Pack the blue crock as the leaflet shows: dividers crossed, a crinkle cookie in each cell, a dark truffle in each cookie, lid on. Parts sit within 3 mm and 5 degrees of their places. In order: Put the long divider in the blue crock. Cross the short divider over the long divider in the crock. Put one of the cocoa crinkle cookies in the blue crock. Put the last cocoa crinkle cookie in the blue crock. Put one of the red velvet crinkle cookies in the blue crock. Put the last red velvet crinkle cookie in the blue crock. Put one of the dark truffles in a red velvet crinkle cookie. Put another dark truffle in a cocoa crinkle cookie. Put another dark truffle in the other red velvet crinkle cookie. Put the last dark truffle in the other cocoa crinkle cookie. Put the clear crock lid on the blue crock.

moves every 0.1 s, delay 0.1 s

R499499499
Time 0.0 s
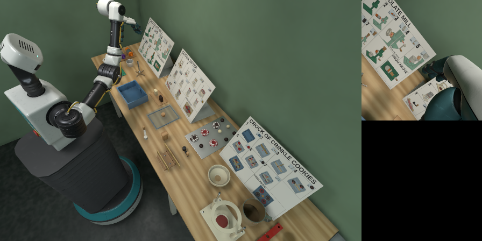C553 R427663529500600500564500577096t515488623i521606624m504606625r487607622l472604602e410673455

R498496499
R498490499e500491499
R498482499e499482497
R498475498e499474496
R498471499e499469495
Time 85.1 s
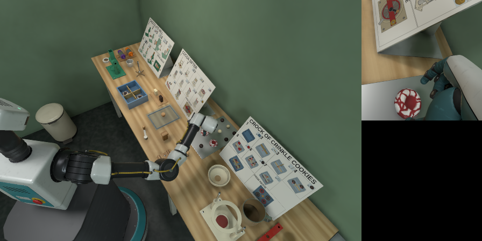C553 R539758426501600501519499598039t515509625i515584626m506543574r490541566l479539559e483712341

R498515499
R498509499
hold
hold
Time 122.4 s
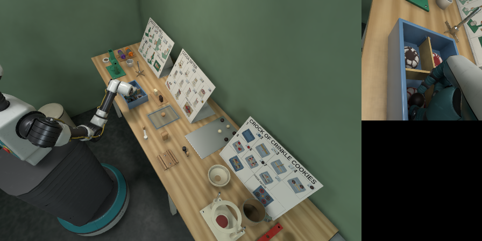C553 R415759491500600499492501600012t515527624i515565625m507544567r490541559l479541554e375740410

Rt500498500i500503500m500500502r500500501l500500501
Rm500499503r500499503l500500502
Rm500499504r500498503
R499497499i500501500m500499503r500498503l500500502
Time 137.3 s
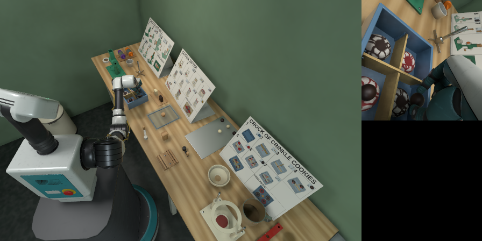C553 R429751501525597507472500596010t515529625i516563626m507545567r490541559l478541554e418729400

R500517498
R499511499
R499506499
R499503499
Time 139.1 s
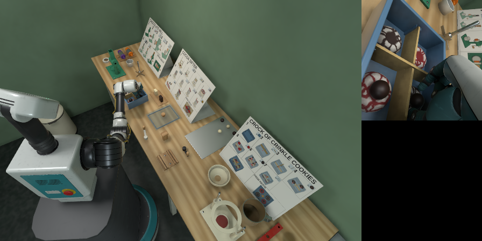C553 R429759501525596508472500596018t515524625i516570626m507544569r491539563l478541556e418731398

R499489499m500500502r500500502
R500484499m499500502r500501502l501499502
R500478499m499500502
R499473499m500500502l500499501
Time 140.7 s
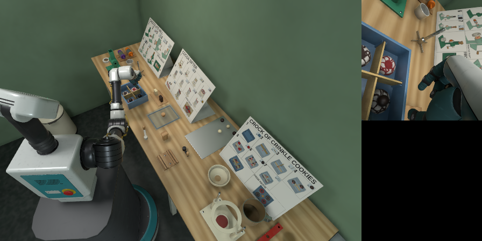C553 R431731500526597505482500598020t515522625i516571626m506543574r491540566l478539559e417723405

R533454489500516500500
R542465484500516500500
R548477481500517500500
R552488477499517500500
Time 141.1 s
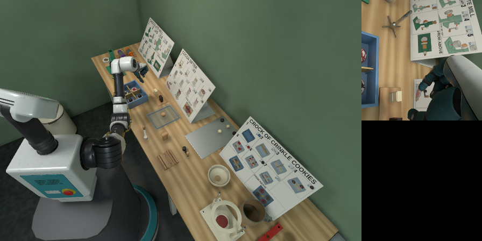C553 R445716495526597500504499600019t515522625i515571625m506543574r491540566l478539559e422717410

R552494474499517500500
R551498470500516500500
R549499468500516499500
R548498466500516499500
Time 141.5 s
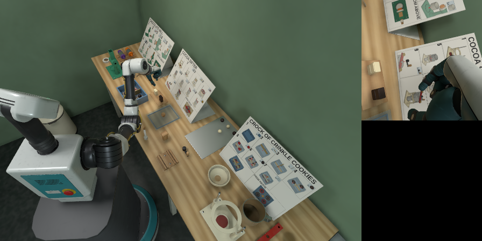C553 R466714484525597494526499596019t515522625i515571625m506543574r491540566l478539559e434720409

R547498465499516500500
R546498464499516500500
R546498464500516500500
R547498464500515500500
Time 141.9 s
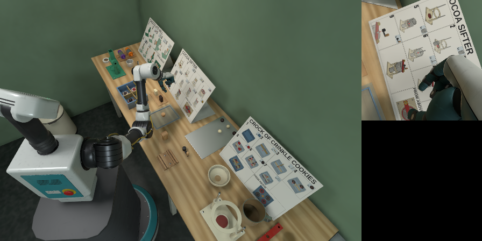C553 R487714469522597488549500587019t515522625i515571625m506543574r491540566l478539559e454725401

R547498465500514500500
R549498466499514500500
R550498468499514499500
R551498471500514499500
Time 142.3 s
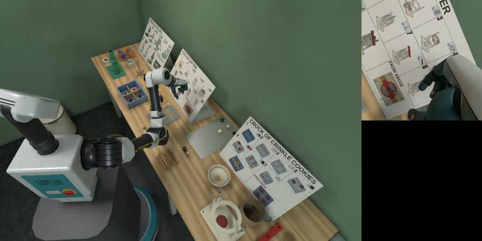C553 R503714457520597484563500578019t515522625i515571625m506543574r491540566l478539559e470725393

R552498474500513500500
R554497477500513500500
R555497479500512500500
R555498481500511500500
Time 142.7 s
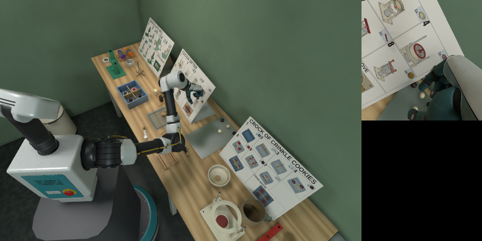C553 R525714447517597480576500565019t515522625i515571625m506543574r491540566l478539559e490717379

R556498482500510500500
R556498482501510500500
R556497482501509499500
R556497482500509499500
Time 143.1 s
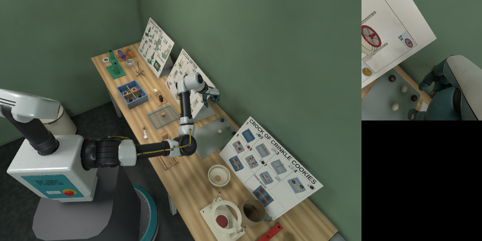C553 R550714438513597478585501552019t515522625i515571625m506543574r491540566l478539559e505702365

R555499482500508499500
R552508481500507499500
R549518481500506499500
R542532482500506499500
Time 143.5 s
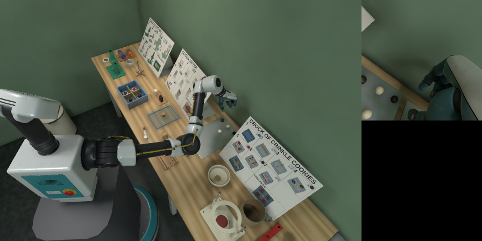C553 R571718431510597476590501543019t515522625i515571625m506543574r491540566l478539559e507698364

R533541486500506499500
R524549489500505499500
R516550492500504499500
R509548494500504499500
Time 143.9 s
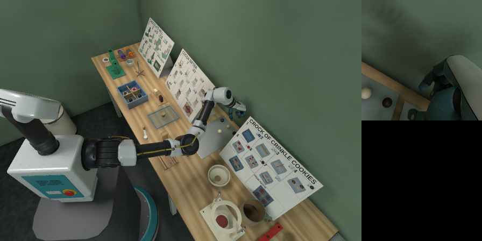C553 R582733426509597476593501537019t515522625i515571625m506543574r491540566l478539559e506701366

R505543496500503499500
R501535498500502499500
R499527499500502499500
R498515499
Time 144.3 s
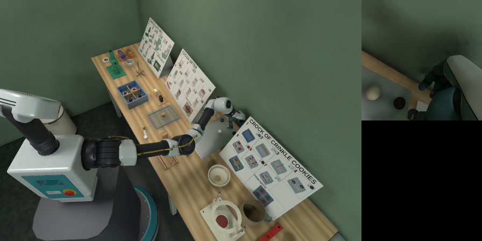C553 R584749425508597475594500533019t515522625i515571625m506543574r491540566l478539559e502707369

hold
hold
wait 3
R498497498
hold
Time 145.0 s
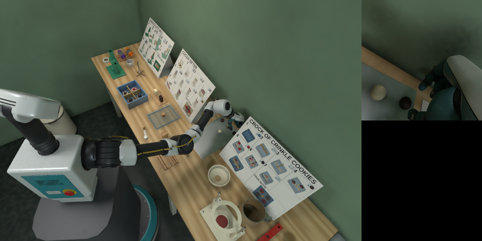C553 R584752426508597475595500532019t515522625i515571625m506543574r491540566l478539559e500709371

hold
R498497498
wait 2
R499506497501500499500
R501515495501500498500
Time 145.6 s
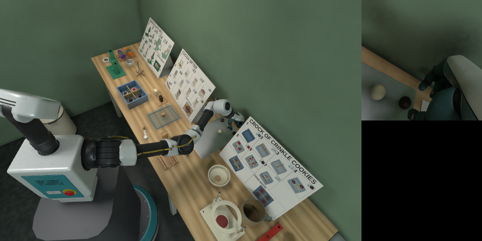C553 R584752425508597476595500532019t515522625i515571625m506543574r491540566l478539559e500709370

R501522493501500498500
R501521493
R500515495
R499509496
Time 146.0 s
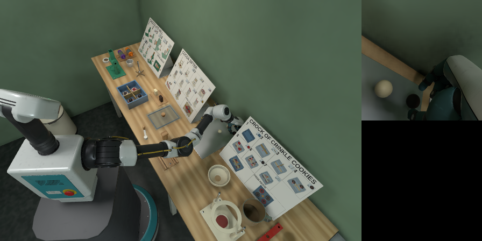C553 R586761424510597476595498532019t515522625i515571625m506543574r491540566l478539559e499712369

hold
hold
hold
Rt500506500i500496500
hold
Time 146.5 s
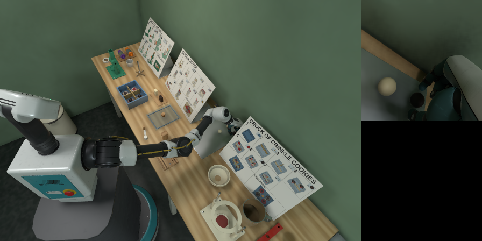C553 R586763423510597477595498532018t515524625i515570625m506543574r491540566l478539559e499713369

Rt500506499i500496500
Rt500505500i500496500
Rt500504500i500496500
Rt500499500i500499500
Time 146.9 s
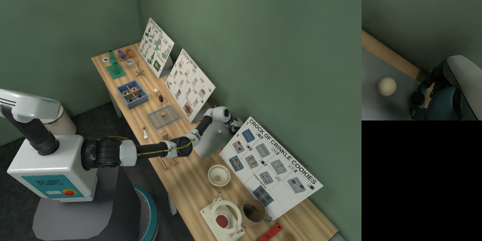C553 R586762423510597477595498532011t515529625i515566625m506543574r491540566l478539559e499712369

Rt500504499i501496499m500500499r500500499l501500499
Rt500505498i501495498m500500497r500500497l501500497
R498497498t500507499i500494499
R498489498i500495499m500500497r499500497l500500497
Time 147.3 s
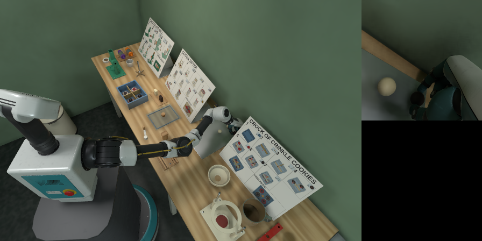C553 R586762423510597477595498532010t515530624i516565625m506543572r491540564l479539557e499712369

R498479498m500500497r499500497
R497466499i501494499m500500497r500500497l500501498
R494457500t501505498m500500497r500501498
R487448502500499500500
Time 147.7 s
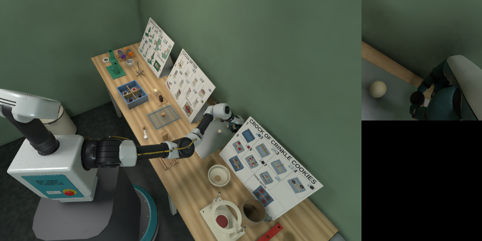C553 R585754423511597477595497532009t515530625i515565626m507543569r490540561l479540555e501711367

R479445504
R470446507499499500500
R462451509499499501500
R455458512500498501500
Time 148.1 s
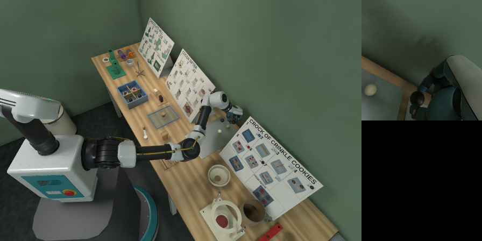C553 R577734426512596476594497533009t515530624i515565626m507543567r490541560l479540554e507703360

R450465513500498501500
R446474514500497501500
R443481516500497501500
R441489518500496500500
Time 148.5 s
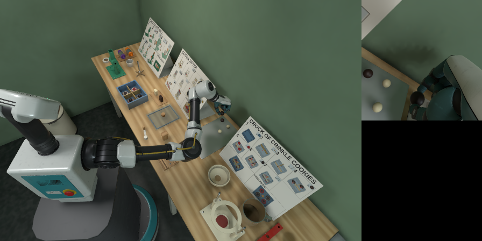C553 R558722432512596477593497537009t515530624i515565626m507543567r490541560l479540554e508700359

R440494520500495500500
R440498521499494501500
R441499522499493501500
R442499524499493501500
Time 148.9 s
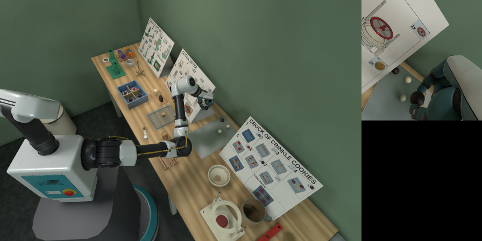C553 R535720440514596477590497543009t515530624i515565626m507543567r490541560l479540554e498713370

R443498526500492500500
R445498528500491500500
R447498531500490500500
R449498534499489500500
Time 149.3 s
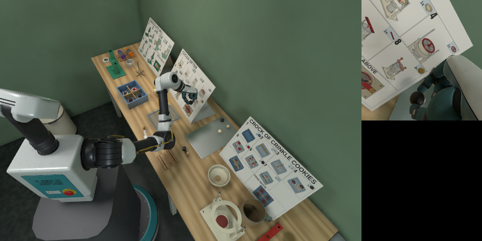C553 R514720451516596479585498553009t515530624i515565626m507543567r490541560l479540554e478724386

R450498536499488500500
R452499538500487500500
R454499540500486500500
R456498541500485500500
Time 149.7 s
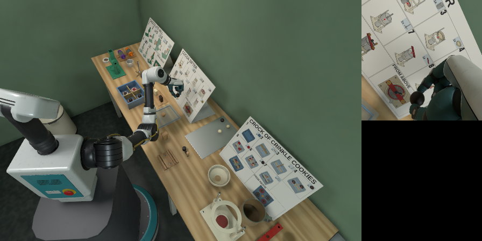C553 R495720466519596481575498566009t515530624i515565626m507543567r490541560l479540554e457726399

R456498542500484500500
R456498542501484500500
R456499542501483501500
R456500541500482501500
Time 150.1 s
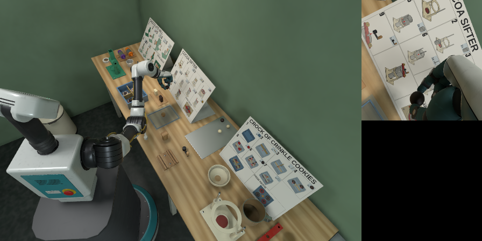C553 R478720484523596485559499581009t515530624i515565626m507543567r490541560l479540554e442721408

R455501539500482500500
R453503537501481500500
R451504535501480501500
R448507532501480501500
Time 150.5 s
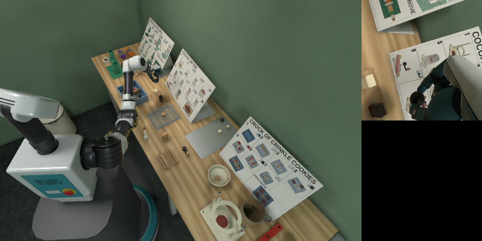C553 R461722500526596490537499593009t515530624i515565626m507543567r490541560l479540554e431713413

R448508527501480501500
R446512523500479501500
R447513520500479501500
R447517516500480501500
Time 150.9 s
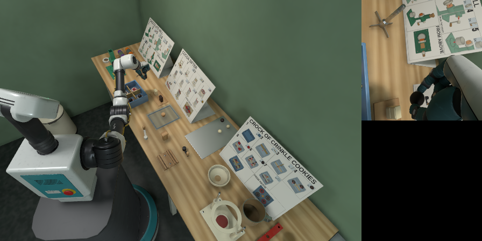C553 R438727513527596498506501600009t515530624i515565626m507543567r490541560l479540554e420707416

R450520513501480501500
R457523509501482501500
R465525507501484501500
R476524504500487500500
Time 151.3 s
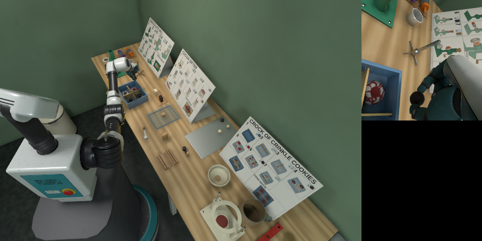C553 R420736518526597505481500598009t515530624i515565626m507543567r490541560l479540554e414705415

R486522501500490500500
R493514499500494500500
hold
hold
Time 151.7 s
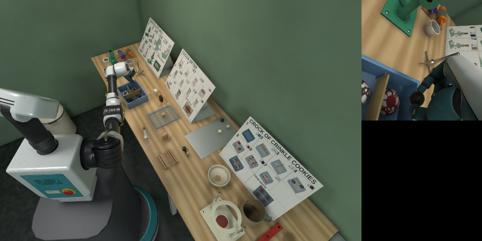C553 R417742519525597507472501596009t515530624i515565626m507543567r490541560l479540554e414706415

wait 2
R500498499
R500498500
R500498500
hold
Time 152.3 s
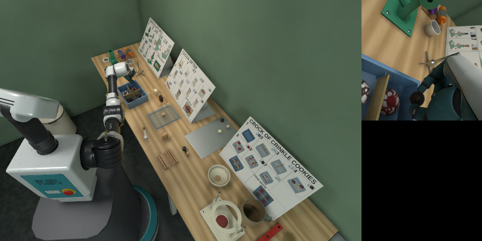C553 R417742519525597507472500596009t515530624i515565626m507543567r490541560l479540554e414706415

hold
hold
R499505497502500501500
R499513497
R499522497502499501500
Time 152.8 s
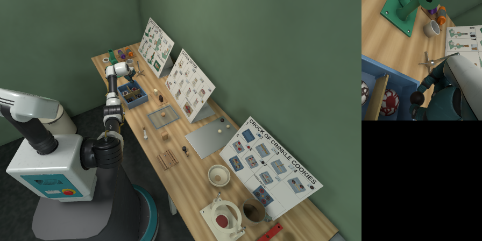C553 R417743519525597508472499596009t515530624i515565626m507543567r490541560l479540554e414707414

R499523499
R499524498
R499521499
R500517498
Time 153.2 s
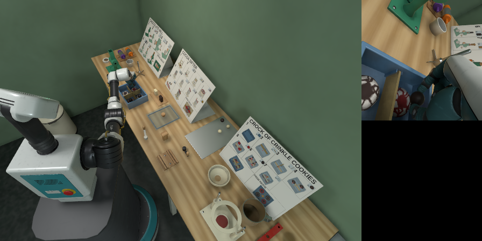C553 R417752519524597510471498596009t515530624i515565626m507543567r490541560l479540554e414711413

R500512499
R499507499
R499503499
hold
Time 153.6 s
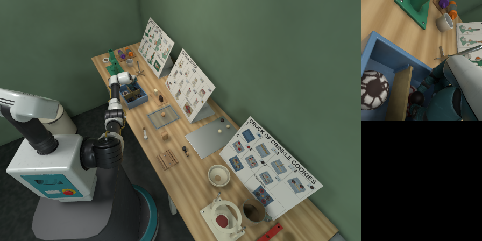C553 R417759519524597510471498596009t515530624i515565626m507543567r490541560l479540554e415711412

hold
hold
Rt500503500i501495499m500501499r500501499l500500499
Rt500501500i500498500m500500499r500500499l500500499
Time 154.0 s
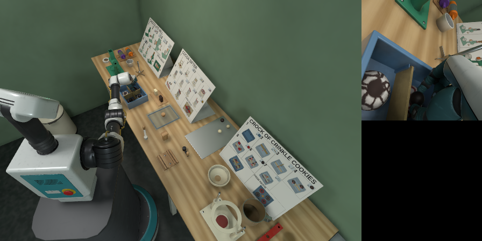C553 R417759519524597510471497596009t515530624i515565626m507543567r490541560l479540554e415711412

Rt500499500i500501500m500499500r500499500l500500501
Rt500497500i500504500m500499501r500500501l500500501
Rt500496500i500504500
hold
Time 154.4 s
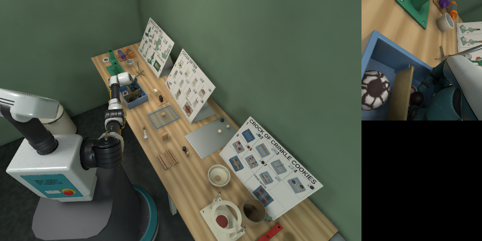C553 R417759519524597510471497596013t515527624i515567626m507543567r490541560l478540555e415711412

Rm500500502r500500502l500500502
Rm500500505r500498503l501499503
Rr500499504
Rt500499500m499501504r500499503l501499503
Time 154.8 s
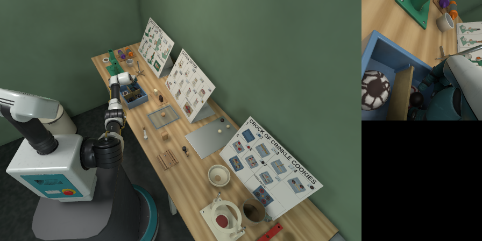C553 R417759519524597510471497596016t515525624i515570626m507543571r490540563l479540557e415711412

Rl500500502
R499495498m500501502r500500502
R499492498
R499486499m500500501
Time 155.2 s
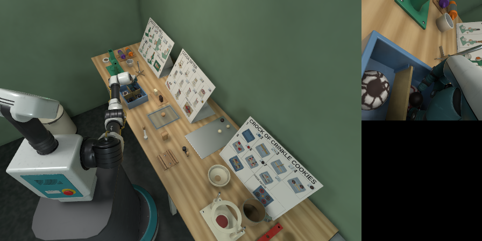C553 R417758519524597510471498596017t515524624i515570626m506544574r490540566l479539559e415711412

R499481499
R499474499
R499471498
R499469499
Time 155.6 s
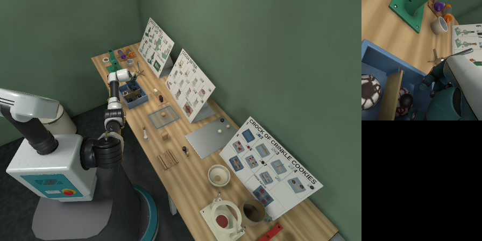C553 R417750519524597510471497596017t515524624i515570626m506543574r490540566l479539559e414710413

R499472498
R499480499
hold
hold
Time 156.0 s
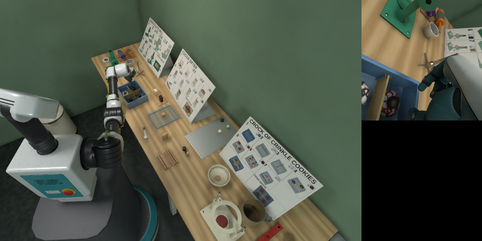C553 R417742519524597510471497596017t515524624i515570626m506543574r490540566l479539559e414709413

hold
hold
B501498495
B504494483
B506490470
